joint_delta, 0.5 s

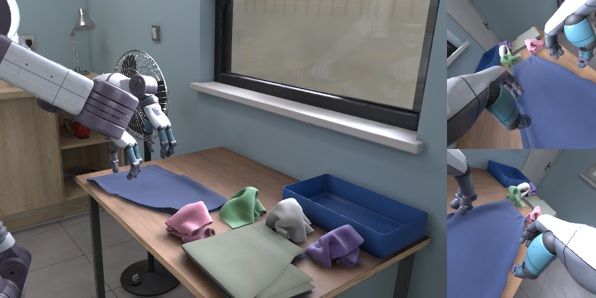R joints 80 19 -104 120 39 -115 146, 463 28 101, 0 0 -100, 71 -70 0, 59, tips 22 18 153, 30 98 154, 6 98 154. L joints 31 43 -27 113 61 -69 -21, 582 186 115, 0 0 -100, -56 83 0, 59, tips 21 -19 153, 30 -97 155, 6 -98 155. Torso joints 537. Base. Camera 528 -1338 619, 18 93 -31, 98 -19 2

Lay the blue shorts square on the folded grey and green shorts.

R503439467410594514651501t500500500i500500500m500500500 L588420435340550494329501t500500500i500500500m500500500 B500500500
